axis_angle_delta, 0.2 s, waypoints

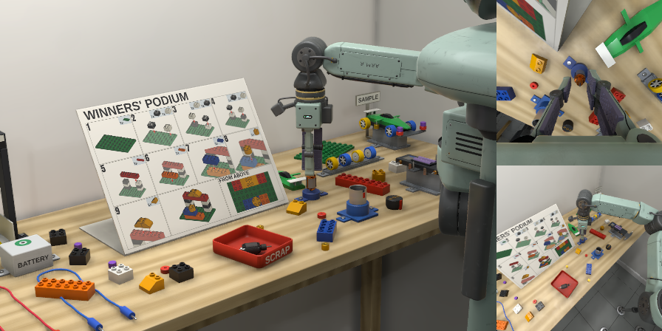R 733 -93 77, 0 0 -100, 64 -76 0, 28. Camera -504 1018 617, 76 -57 -31, -61 -79 -3

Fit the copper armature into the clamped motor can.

position: 0.0 0.0 -0.2; rotation: 0.53 -0.85 0.02 0.1
